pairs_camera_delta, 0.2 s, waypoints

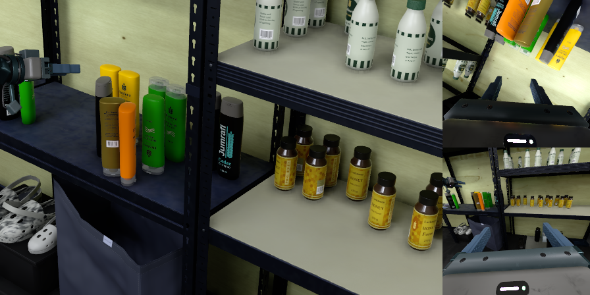R -170 311 997, 40 -33 85, 92 18 -36, 110. L -363 -183 1743, 77 -6 63, -63 0 77, 59. Camera 945, 5 -89 -45

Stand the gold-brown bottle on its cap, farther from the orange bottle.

R: position x=+0 y=+0 z=+0 | L: position x=+4 y=+1 z=+31 rotation rx=-16.6 ry=-11.2 rz=-10.6
